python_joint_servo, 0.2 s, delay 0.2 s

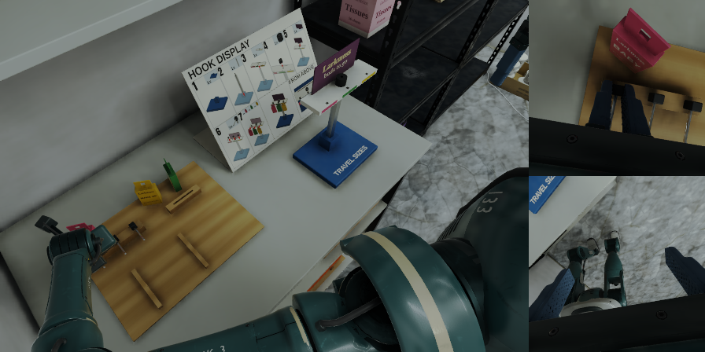R joints 143 53 -112 113 -53 98 -123, 351 -224 376, 0 0 -100, 0 -100 0, 110. L joints 81 92 -108 79 -95 37 -159, 402 670 50, 42 22 -88, 47 -88 0, 13. Torso joints 447. Base. Camera 3 365 756, 56 -15 -81, -28 -96 -2
right.servo_j([2.494, 0.919, -1.950, 1.981, -0.933, 1.713, -2.141])
right.gripper.move(0.110)
left.servo_j([1.417, 1.606, -1.886, 1.387, -1.665, 0.637, -2.770])
left.gripper.move(0.013)
torso.move(0.447)
base.move(0.000, 0.000, 0.000)

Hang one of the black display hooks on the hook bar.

left.servo_j([1.468, 1.675, -1.762, 1.558, -1.787, 0.825, -2.657])
left.gripper.move(0.000)
